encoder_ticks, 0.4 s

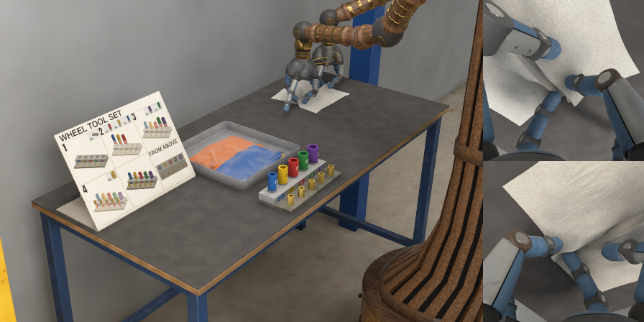R joints 37 58 -105 67 64 -66 27, 712 -233 17, -1 0 -100, 98 21 -1, 7, tips 0 -15 175, 138 0 163, 0 12 174, -140 0 163. L joints -48 38 51 54 -29 -81 20, 706 -37 18, 1 0 -100, -98 -21 -1, 15, tips 0 16 177, 142 0 161, 0 -18 176, -144 0 159. Torso joints 600. Base. Camera -799 2178 1166, 56 -68 -47, -77 -63 0
2472,2708,850,2806,2775,1300,2358,7,0,-15,175,138,0,163,0,12,174,-140,0,163,1505,2484,2630,2657,1715,1131,2278,15,0,16,177,142,0,161,0,-18,176,-144,0,159,600,0,0,2048

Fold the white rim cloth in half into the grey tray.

2473,2708,851,2807,2775,1299,2358,4,0,-14,175,127,0,171,0,10,173,-127,0,171,1506,2484,2630,2657,1715,1131,2278,6,0,12,175,131,0,169,0,-13,174,-131,0,170,600,0,0,2048
